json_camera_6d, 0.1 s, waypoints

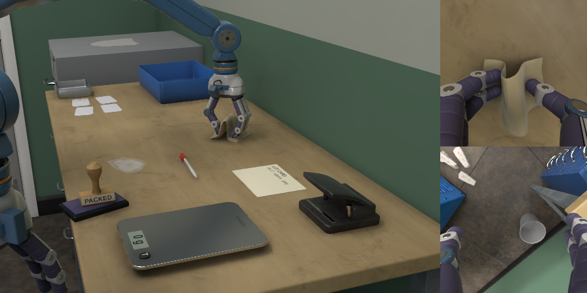R -230 183 612, 2 94 33, 45 -31 84, 126, tips 0 -75 146, 12 74 147, -12 74 147. L 18 -42 1446, 3 95 32, -89 -12 45, 29, tips 0 24 144, 12 -22 145, -12 -23 146. Camera 460, -3 -94 -33
{"right": {"position": [-0.230, 0.183, 0.612], "rotation": [-0.895, -0.128, 0.427, 0.445, -0.308, 0.841], "gripper": 0.126, "thumb": [0.000, -0.075, 0.146], "index": [0.012, 0.074, 0.147], "middle": [-0.012, 0.074, 0.147]}, "left": {"position": [0.018, -0.042, 1.446], "rotation": [-0.464, 0.301, -0.833, -0.885, -0.125, 0.448], "gripper": 0.029, "thumb": [0.000, 0.024, 0.144], "index": [0.012, -0.022, 0.145], "middle": [-0.012, -0.023, 0.146]}}

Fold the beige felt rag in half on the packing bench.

{"right": {"position": [-0.230, 0.183, 0.612], "rotation": [-0.895, -0.126, 0.428, 0.445, -0.308, 0.841], "gripper": 0.126, "thumb": [0.000, -0.075, 0.146], "index": [0.012, 0.074, 0.147], "middle": [-0.012, 0.074, 0.147]}, "left": {"position": [0.018, -0.058, 1.441], "rotation": [-0.456, 0.309, -0.835, -0.890, -0.127, 0.439], "gripper": 0.054, "thumb": [0.000, 0.038, 0.145], "index": [0.012, -0.036, 0.147], "middle": [-0.012, -0.036, 0.147]}}
